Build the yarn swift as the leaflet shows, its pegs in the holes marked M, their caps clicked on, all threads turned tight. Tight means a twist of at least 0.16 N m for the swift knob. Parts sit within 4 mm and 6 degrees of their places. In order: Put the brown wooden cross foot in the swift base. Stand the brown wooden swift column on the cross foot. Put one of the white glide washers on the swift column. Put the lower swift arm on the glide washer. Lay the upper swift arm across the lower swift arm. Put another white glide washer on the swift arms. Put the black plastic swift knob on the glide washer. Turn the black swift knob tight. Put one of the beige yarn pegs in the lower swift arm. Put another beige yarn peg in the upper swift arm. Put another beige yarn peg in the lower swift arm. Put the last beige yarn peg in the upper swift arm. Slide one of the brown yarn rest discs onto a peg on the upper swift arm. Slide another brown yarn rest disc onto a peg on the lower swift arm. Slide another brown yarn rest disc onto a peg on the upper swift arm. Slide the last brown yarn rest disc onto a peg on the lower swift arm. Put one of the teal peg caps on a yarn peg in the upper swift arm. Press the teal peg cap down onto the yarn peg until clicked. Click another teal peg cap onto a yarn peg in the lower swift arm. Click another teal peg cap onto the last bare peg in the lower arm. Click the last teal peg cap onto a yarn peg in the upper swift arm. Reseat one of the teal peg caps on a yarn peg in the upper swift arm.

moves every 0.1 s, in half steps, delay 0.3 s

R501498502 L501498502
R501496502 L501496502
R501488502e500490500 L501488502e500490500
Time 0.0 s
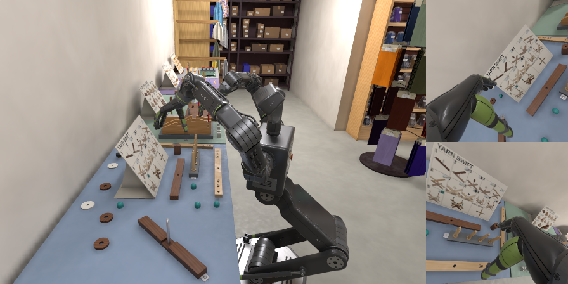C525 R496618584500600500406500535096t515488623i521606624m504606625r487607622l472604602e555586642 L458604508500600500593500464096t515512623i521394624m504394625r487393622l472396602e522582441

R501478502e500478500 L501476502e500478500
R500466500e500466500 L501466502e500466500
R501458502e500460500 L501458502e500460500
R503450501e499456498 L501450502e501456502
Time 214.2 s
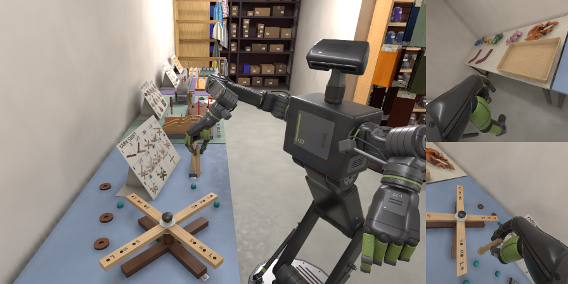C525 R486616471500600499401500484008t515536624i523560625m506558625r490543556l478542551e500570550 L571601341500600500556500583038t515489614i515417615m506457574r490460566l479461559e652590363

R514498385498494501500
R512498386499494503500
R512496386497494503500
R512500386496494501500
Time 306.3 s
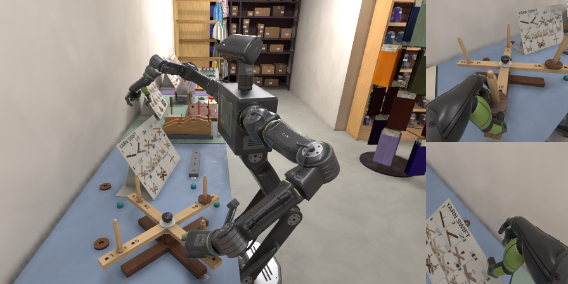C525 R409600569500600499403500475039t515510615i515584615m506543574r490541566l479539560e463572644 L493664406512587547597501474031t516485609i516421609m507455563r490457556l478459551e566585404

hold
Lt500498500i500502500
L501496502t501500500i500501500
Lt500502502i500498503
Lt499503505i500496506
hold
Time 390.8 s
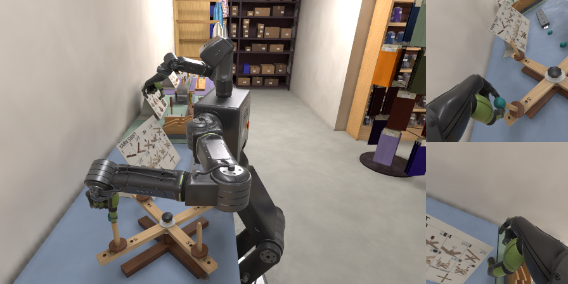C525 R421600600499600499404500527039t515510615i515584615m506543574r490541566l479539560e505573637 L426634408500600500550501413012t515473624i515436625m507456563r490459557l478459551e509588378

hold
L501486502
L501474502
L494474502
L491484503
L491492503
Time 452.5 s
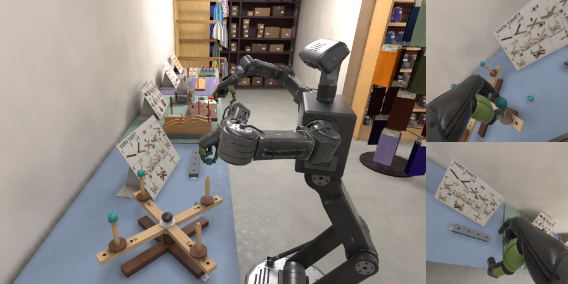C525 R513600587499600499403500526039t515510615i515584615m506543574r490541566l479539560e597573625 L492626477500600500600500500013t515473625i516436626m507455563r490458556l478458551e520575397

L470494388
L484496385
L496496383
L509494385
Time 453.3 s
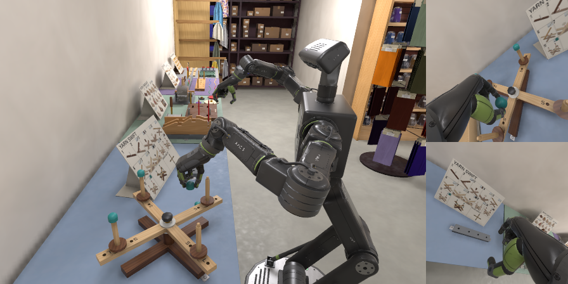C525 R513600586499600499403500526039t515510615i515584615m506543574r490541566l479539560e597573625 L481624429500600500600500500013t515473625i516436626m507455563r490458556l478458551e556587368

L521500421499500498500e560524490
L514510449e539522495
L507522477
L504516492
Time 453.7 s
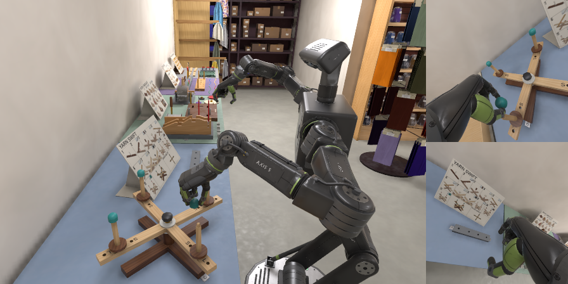C525 R513600586499600499403500526039t515510615i515584615m506543574r490541566l479539560e597573625 L486623406500600500600500500013t515473625i516436626m507455563r490458556l478458551e573593364

hold
L503498501
hold
hold
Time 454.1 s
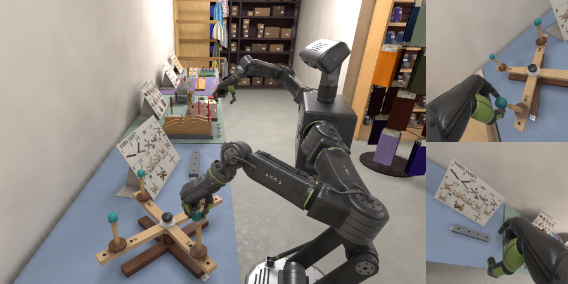C525 R513600586499600499403500526039t515510615i515584615m506543574r490541566l479539560e597573625 L488627401501600499600499500013t515473625i516436626m507455563r490458556l478458551e576595364

hold
L503498503
L504498505
hold
L503496501
hold
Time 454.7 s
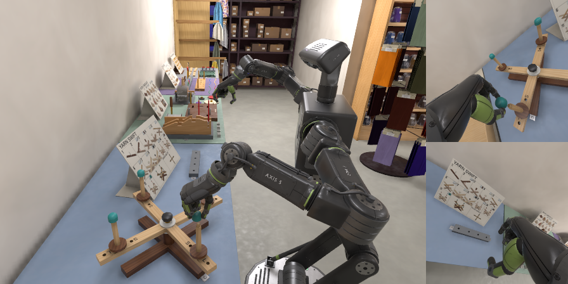C525 R513600586499600499403500526039t515510615i515584615m506543574r490541566l479539560e597573625 L488627401501600499600499500013t515473625i516436626m507455563r490458556l478458551e576595364

hold
L505510502501500502500
L508522504501500504500
L506524504
L503520503
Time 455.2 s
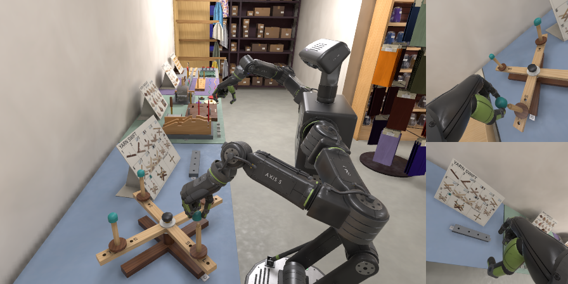C525 R513600586499600499403500526039t515510615i515584615m506543574r490541566l479539560e597573625 L488628401500600500600500500013t515473625i516436626m507455563r490458556l478458551e577595363

L503518501
L503518501
L503516501
L502514499
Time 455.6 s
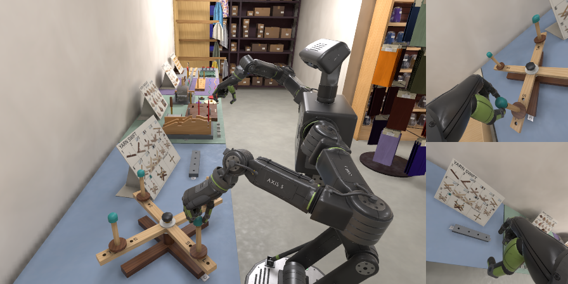C525 R513600586499600499403500526039t515510615i515584615m506543574r490541566l479539560e597573625 L488633402499600500600501500013t515473625i516436626m507455563r490458556l478458551e579595363

L502508499
hold
hold
Lt502490498i501509498r500499500
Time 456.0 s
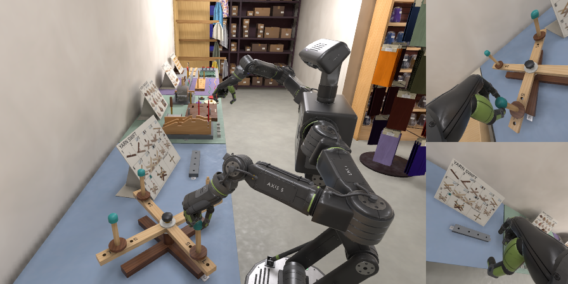C525 R513600586499600499403500526039t515510615i515584615m506543574r490541566l479539560e597573625 L488636402499600500600501500013t515473625i516436626m507455563r490458556l478458551e579595363

Lt500497499i500503499
Lt500501500i500499500r500501500
Lt500503500i500497500r500501500
Lt500504500i500496500
hold
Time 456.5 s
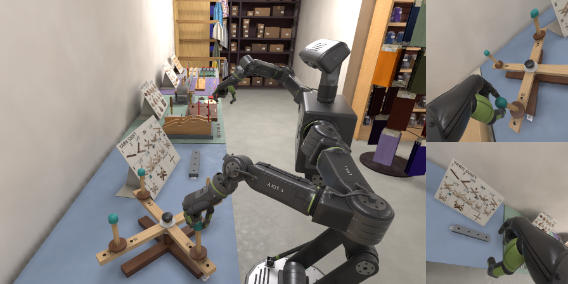C525 R513600586499600499403500526039t515510615i515584615m506543574r490541566l479539560e597573625 L488636402499600500600501500014t515474625i516435626m507455563r490458556l478458551e579595363

Lt500501500i500497500m500501503r500501502l500501501
Lt500499500m500501506r500502503l501503503
Lt500498500r500501506l500502505
L503494501m499500506l500501503
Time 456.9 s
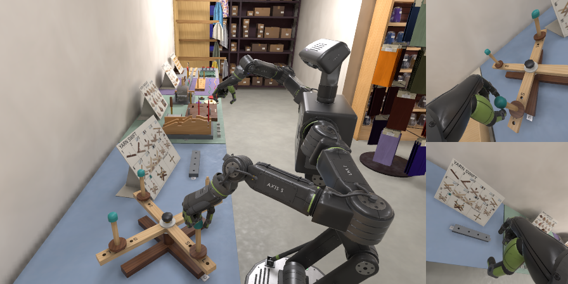C525 R513600586499600499403500526039t515510615i515584615m506543574r490541566l479539560e597573625 L488636402499600500600501500019t515478625i516431626m507456563r490459557l478459551e579595363

L503490501i499500499m499500506r500500503l500500502
L503484501r500500502l501500502
L503478501r500500502
L502474499i500501500r500500502
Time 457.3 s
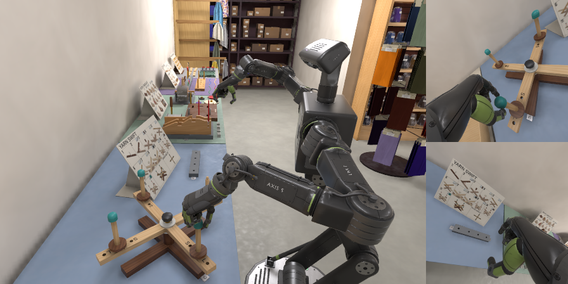C525 R513600586499600499403500526039t515510615i515584615m506543574r490541566l479539560e597573625 L488636402499600500600501500018t515476625i516430626m506457571r490460562l478461556e579595363

L502476499m500500501r500500502l500500502
L503484501r500500502
L503492501l500500502
hold
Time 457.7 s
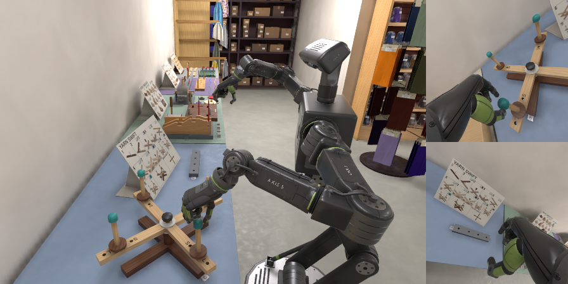C525 R513600586499600499403500526039t515510615i515584615m506543574r490541566l479539560e597573625 L488631402499600500600501500017t515476625i515430625m506457574r490460565l479461558e579595363

hold
Lt500489500i501511500
Lt500490498i501509498m500500499r500500499l500500499
Lt500496500i500503500m500499500r499500500l501500500
Lt500496500i500504500l500500501
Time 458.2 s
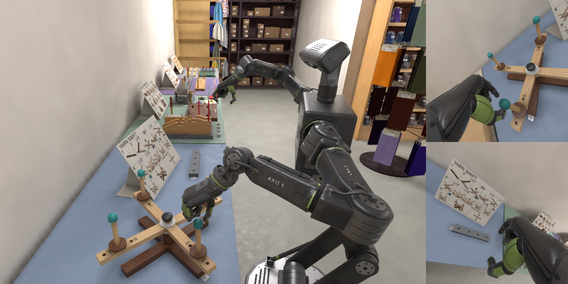C525 R513600586499600499403500526039t515510615i515584615m506543574r490541566l479539560e597573625 L488630402499600500600501500014t515474625i515432626m506457574r490460566l479461560e578595363

Lt499499501i499501501m500500501l500500501
Lt500497500i500504500
Lt501487496i502513496m500500499r500500499l500500499
Lt500499500i500501500m500500499r501500500
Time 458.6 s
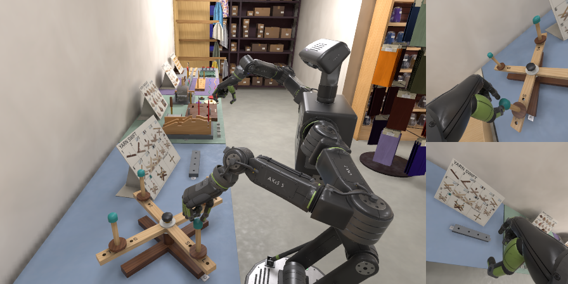C525 R513600586499600499403500526039t515510615i515584615m506543574r490541566l479539560e597573625 L488630402499600500600501500004t515466624i516440625m506456574r490460566l479461560e578595363

Lt501490497i502509497m500500498r500500498l500500498
L503496501t500497499i500502499m500500497r500500497l501500497
Lt499505501i499496501m500500501r500500501l501500501
Lt499506502r500500502
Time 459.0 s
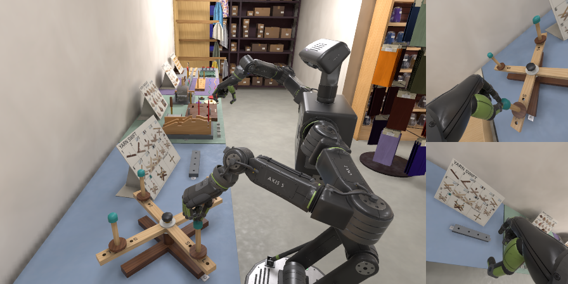C525 R513600586499600499403500526039t515510615i515584615m506543574r490541566l479539560e597573625 L489630402499600500600501500000t516461623i517446624m506456573r490460566l478461559e578595363

L503498503m500500502r500500502l500500502
hold
L503500501
L503506501
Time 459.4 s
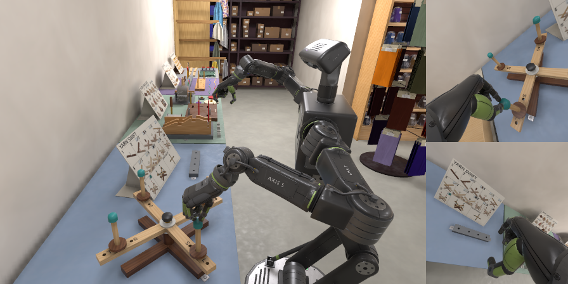C525 R513600586499600499403500526039t515510615i515584615m506543574r490541566l479539560e597573625 L489630402499600500600501500000t515465624i516443625m506456574r490460566l479461559e578595363

L502512499
L504514499
L505516496i500499501
L505518496
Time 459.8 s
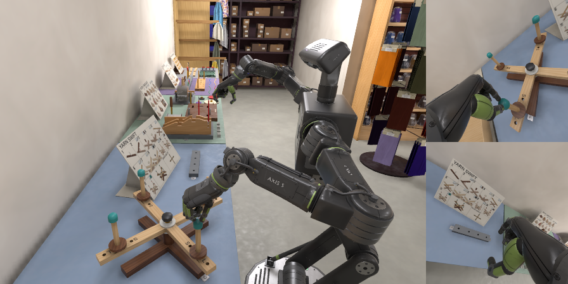C525 R513600586499600499403500526039t515510615i515584615m506543574r490541566l479539560e597573625 L489632402499600500600501500001t515465625i516442625m506456574r490460566l479461559e579595363

L506520498e510506499
L504522501t501499499e504510501
L502524499
L500528500
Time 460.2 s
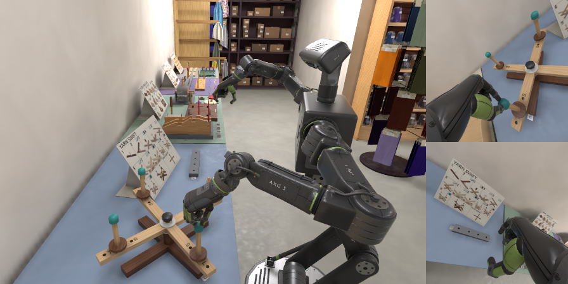C525 R514600587499600499403499526039t515510615i515584615m506543574r490541566l479539560e597573625 L489634401498600500600502501001t514465625i516442626m506456574r490460566l479461559e580595363

L502530499t502498500
L502530499i500498500
hold
L501530497t502497500
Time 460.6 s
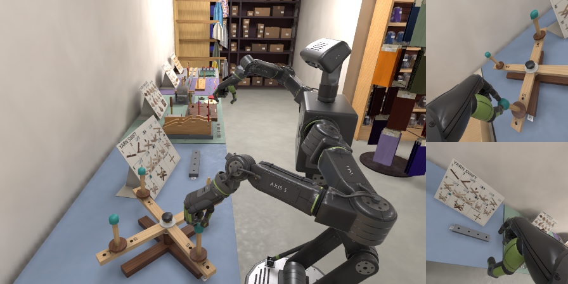C525 R514600587499600499403499526039t515510615i515584615m506543574r490541566l479539560e597573625 L489635402497600500600503500002t514466624i516442625m506456574r490460566l479461559e580596363

L501530497
hold
Lt503498501
L501522497
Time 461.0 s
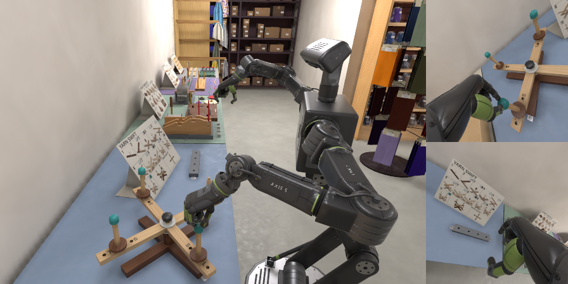C525 R514600587499600499403499526039t515510615i515584615m506543574r490541566l479539560e597573625 L489635402497600500600503500001t514465624i516441625m506456574r490460566l479461559e580596363

L501510497i499500501
L500498500i499501501
L499488503
L497480503t503499500i500502500
L499476504t503499499
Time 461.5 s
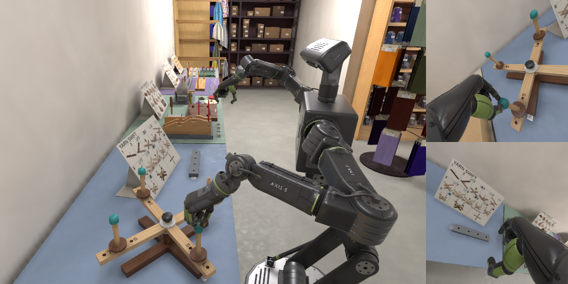C525 R514600587499600499403499526039t515510615i515584615m506543574r490541566l479539560e597573625 L489634402498600500600502500001t514464625i515440626m506456574r490460566l479461559e580596363

L501480504
L503488501t501500499i500501499
Lt498501500
hold
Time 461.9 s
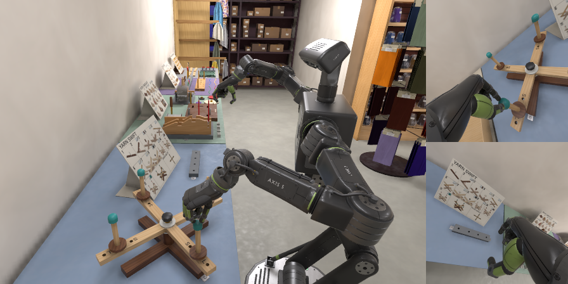C525 R513600586499600499403500526039t515510615i515584615m506543574r490541566l479539560e597573625 L489631402499600500600501500000t517464625i516441626m506456574r490460566l479461559e578595363

Li500499500
L499484503t499501500
L496456501
L472450503501492502500
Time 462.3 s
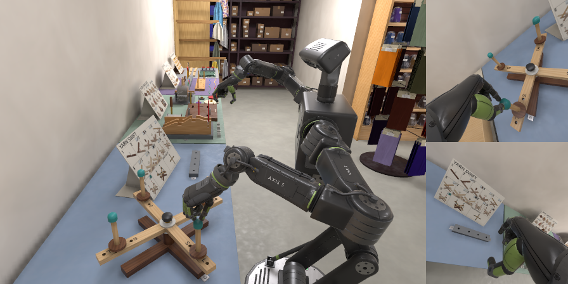C525 R513600586499600499403500526039t515510615i515584615m506543574r490541566l479539560e597573625 L489630402499600500600501500000t516464624i516442625m506456574r490460566l479461559e578595363

L429470508500478500500
L396490510499466498500
L382498513500462500500
L378502514498460501500
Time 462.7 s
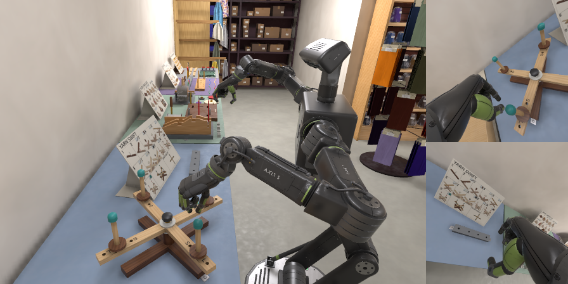C525 R514600586499600499403499526039t515510615i515584615m506543574r490541566l479539560e597573625 L481622403499600500600501508001t515465624i516442625m506456574r490460566l479461559e569592364

L377502512498460501500e385466559
L381502511499460503500e391466569
L383500511499460503500
L390502512498462501500
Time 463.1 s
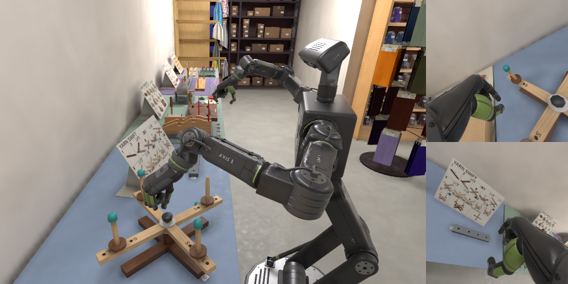C525 R513600586500600499403500526039t515510615i515584615m506543574r490541566l479539560e597573625 L455623405501600500593499536001t515465624i516442625m506456574r490460566l479461559e544584374

L402502510499466503500
L427508508499476503500
L461522503499488503500
L487522498499494503500
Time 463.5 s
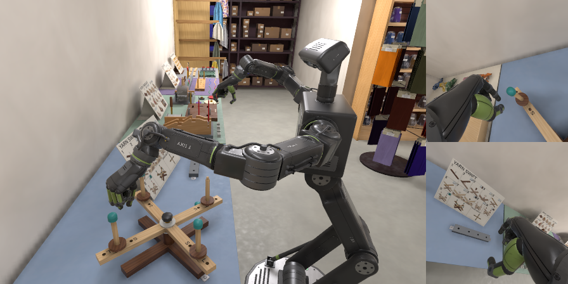C525 R513600587499600499403500526039t515510615i515584615m506543574r490541566l479539560e597573625 L431624407500600500580500560001t515465624i516442625m506456574r490460566l479461559e523580393

hold
L502500499
hold
hold
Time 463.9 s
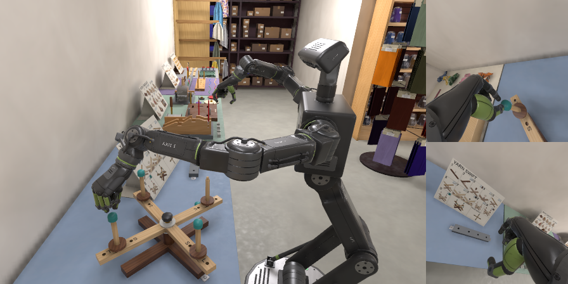C525 R513600587499600499403500526039t515510615i515584615m506543574r490541566l479539560e597573625 L425628408500600500576500565001t515465624i516442625m506456574r490460566l479461559e518581399

L503504501
L504510499
L504512499
L504510499
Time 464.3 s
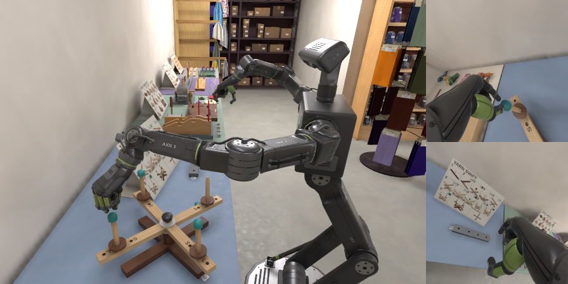C525 R513600587499600499403500526039t515510615i515584615m506543574r490541566l479539560e597573625 L425628408500600500576501565001t515465624i516442625m506456574r490460566l479461559e518581399

L503510501
L503510501
L500514500e498500505
L499516496
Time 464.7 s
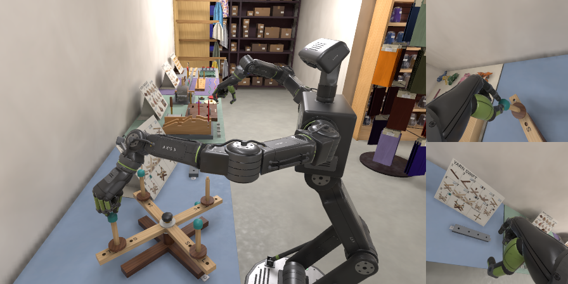C525 R513600586499600499403500526039t515510615i515584615m506543574r490541566l479539560e597573625 L425631408500600500576501565001t515465624i516442625m506456574r490460566l479461559e518583398

L499516496
L499520498
L501524497
L503526497
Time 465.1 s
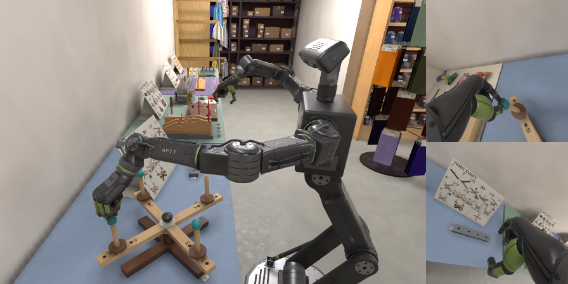C525 R513600587499600499403500526039t515510615i515584615m506543574r490541566l479539560e597573625 L425634407499600500576501565001t515464624i516441625m506456574r490460566l479461559e518583399

L503530497
L503532497t500499500i500504499
L504534499t500495499i501509498m500500498r500499498l500500498
L506536498m500500497r500500497
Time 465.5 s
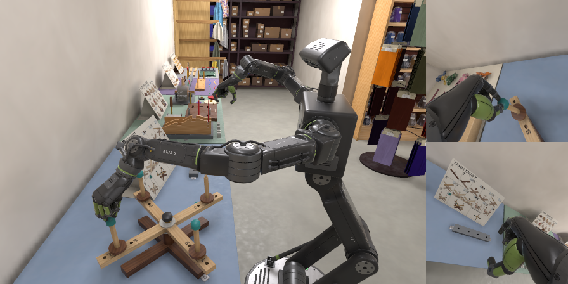C525 R514600587499600499403499526039t515510615i515584615m506543574r490541566l479539560e597573625 L424635407498600500576502565000t515463624i516440626m506456574r490460566l479461559e517584399

Lt501496499m500500497r500500497l501500497
Lm500500497r500500497l501499498
Lm500500497l500499498
Lm500500497r500499498l500499498
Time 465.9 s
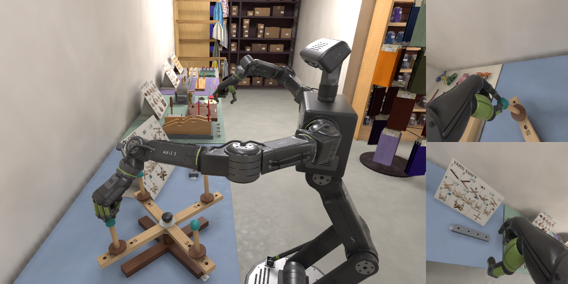C525 R514600587499600499403499526039t515510615i515584615m506543574r490541566l479539560e597573625 L424635407497600499576502565000t515462623i515439626m506456572r490460563l479461557e517584399

Lr500499498
L505536496m500500498
L505540496r500499498l500500499
L508542497m500500498
L507546496
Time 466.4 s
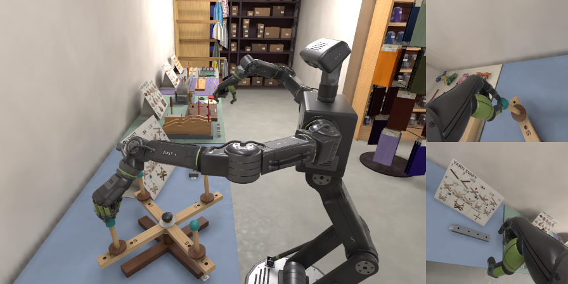C525 R514600587499600499403499526039t515510615i515584615m506543574r490541566l479539560e597573625 L424635407497600499576503565000t515462623i515439626m506456568r490459560l479460555e517584399

hold
L507546496
hold
hold
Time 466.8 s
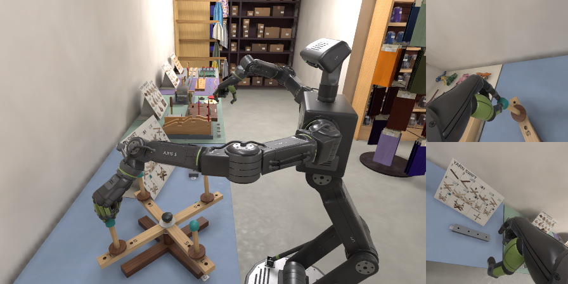C525 R514600587499600499403499526039t515510615i515584615m506543574r490541566l479539560e597573625 L424636407496600500576503565000t515462623i515439626m506456566r490458559l478460554e517584399

L508532497
L508516497
L508504497
L509490501
L511478502i501508497
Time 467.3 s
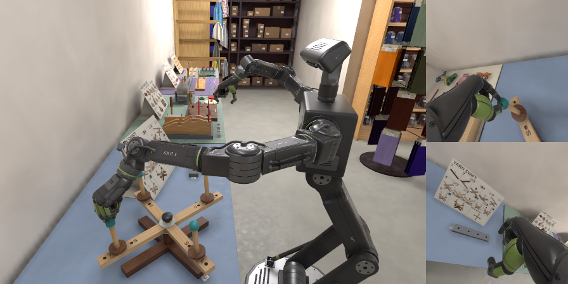C525 R514600587499600499403500526039t515510615i515584615m506543574r490541566l479539560e597573625 L424635407498600499576502565000t515462623i515440626m506456566r490458559l478460554e517584399

L511472502i501506498
L509478501l500499499
hold
Lt499505502i499495502m500501508r500502507l501502506
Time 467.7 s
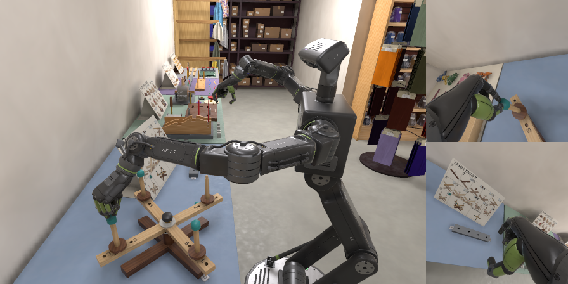C525 R513600587500600499403500526039t515510615i515584615m506543574r490541566l479539560e597573625 L425632408500600499576501565000t516460623i517447624m506456566r490458559l478460554e518582398

hold
hold
Li500499500
hold
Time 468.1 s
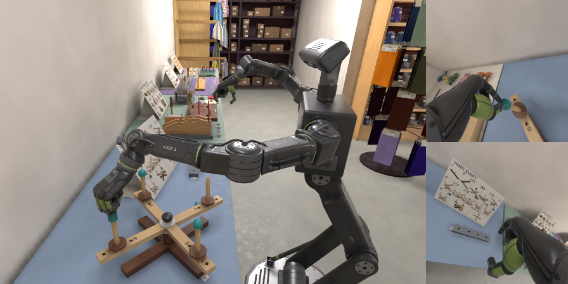C525 R513600587499600499403500526039t515510615i515584615m506543574r490541566l479539560e597573625 L426630408500600500576501565000t515463624i516443626m507457572r490460564l479461558e518582398

hold
hold
hold
Ri500501501
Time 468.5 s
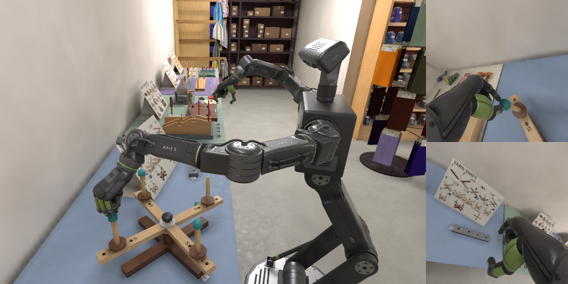C525 R513600587499600499403500526039t515510615i515584615m506543574r490541566l479539560e597573625 L426630408500600500576501565000t515465625i516442626m506457574r490460566l479461560e518582398

Rt501496503i500505505
Rt501489508i500513509
Rt500483508i501518507
Rt500483505i501514503
Rt501490501i500508500
Rt500495499
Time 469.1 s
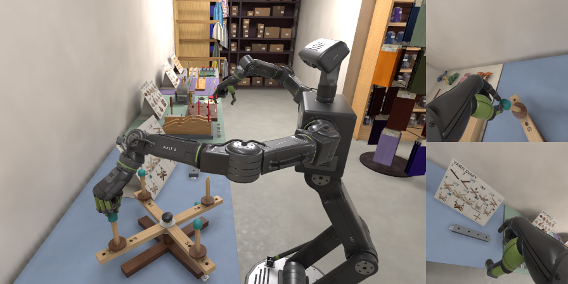C525 R513600587499600499403500526057t516499623i515598624m506543574r490541566l479539560e597573625 L426630408500600500576501565000t515465625i516442626m506457574r490460566l479461560e518582398

hold
Ri500501500
R499506492t499511501i500490501 L503484501
R494520470500498500500t499517501i500488501 L504458501
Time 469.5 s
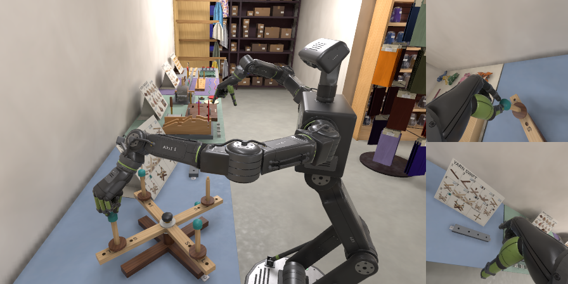C525 R513600587499600499403500526071t516488623i515605624m506543574r490541566l479539560e597573625 L426630408500600500576501565000t515465625i516442626m506457574r490460566l479461560e518582398

R486540448500496500500i500485501 L520436502500506500500
R478554429500494500500t500512500i500487500 L551430508500516500500
R475566415500492500500t500514500i500487500 L584432511500524500500
R475568409501492502500t500508500i500488500 L606444512500532500500
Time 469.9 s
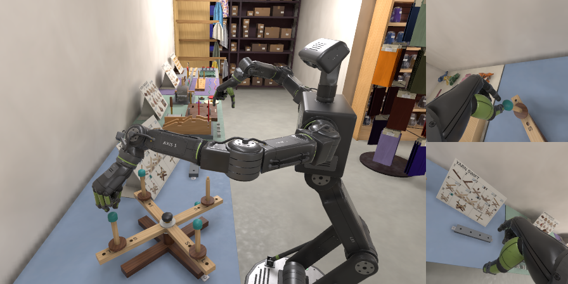C525 R511605581500600499403500524050t515503624i515592625m506543574r490541566l479539560e593573624 L427623408500600499577501563000t515465625i516442626m506457574r490460566l479461560e519580397

R474570407501492502500t500505500i500495500e418506465 L613452514502536499500
R473570408500494500500t500503500i500496500 L616454517501536497500
R471570410500494500500 L610456517501534497500
R472572412500492500500t500503500 L596464516499530498500
